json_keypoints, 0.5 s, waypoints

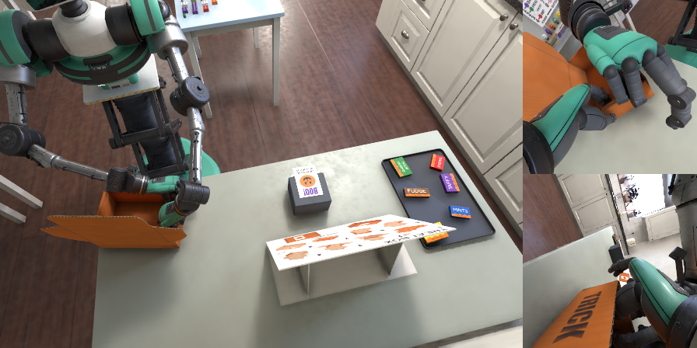R 539 156 50, 47 37 -80, -21 93 31, 92, tips 16 -9 123, 23 97 126, 6 97 125, -10 40 67, -21 40 59. L 608 124 48, 8 5 -100, 27 96 6, 16, tips 16 -46 124, 24 -77 125, 6 -77 124, -10 -44 57, -22 -42 52. Base. Camera 1029 304 927, -50 11 -86, 28 96 -4
{"right": {"points": [482.6, 110.6, 146.0, 551.2, 103.9, 33.0, 527.4, 207.3, 67.5], "thumb": [15.9, -9.4, 123.4], "index": [23.5, 97.4, 125.6], "middle": [6.2, 97.0, 125.4], "ring": [-10.0, 40.1, 66.5], "little": [-21.0, 39.6, 59.2]}, "left": {"points": [599.0, 118.5, 167.9, 612.9, 141.2, 49.5, 603.1, 106.6, 47.2], "thumb": [15.6, -45.6, 123.8], "index": [23.6, -76.6, 124.8], "middle": [6.0, -76.6, 124.0], "ring": [-10.4, -44.0, 57.0], "little": [-22.1, -41.8, 51.7]}, "base": [0.0, 0.0, 0.000]}

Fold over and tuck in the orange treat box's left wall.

{"right": {"points": [488.2, 117.4, 139.5, 555.8, 121.1, 29.8, 534.6, 208.0, 60.3], "thumb": [13.2, 13.9, 125.3], "index": [23.4, 97.9, 125.6], "middle": [6.2, 96.5, 124.7], "ring": [-9.6, 40.1, 66.8], "little": [-21.6, 39.6, 58.6]}, "left": {"points": [601.1, 120.4, 154.1, 611.1, 136.6, 35.1, 605.7, 116.6, 33.8], "thumb": [20.5, -81.6, 101.8], "index": [22.4, -61.5, 121.9], "middle": [5.3, -61.2, 119.9], "ring": [-10.3, -43.0, 56.1], "little": [-22.1, -41.8, 50.7]}, "base": [0.0, 0.1, 0.000]}
